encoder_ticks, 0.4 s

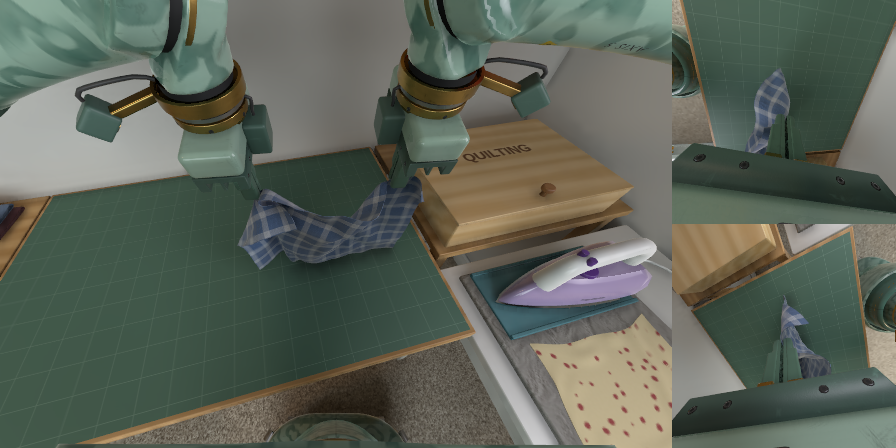R joints 119 30 -84 116 137 -116 30, 441 -85 1054, 20 2 -98, -97 -9 -20, 2. L joints 109 33 -73 122 145 -134 56, 420 114 1052, 19 2 -98, 97 11 20, 1. Torso joints 254. Base. Head 0 52. Camera 178 0 1282, 62 0 -78, 0 -100 0
3397,2391,1087,3373,3602,732,2390,2,3288,2421,1218,3442,3699,526,2681,1,254,0,0,2048,2049,2635

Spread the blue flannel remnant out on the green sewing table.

3442,2392,1090,3393,3644,736,2421,2,3335,2431,1220,3462,3746,531,2678,2,254,0,0,2048,2049,2636
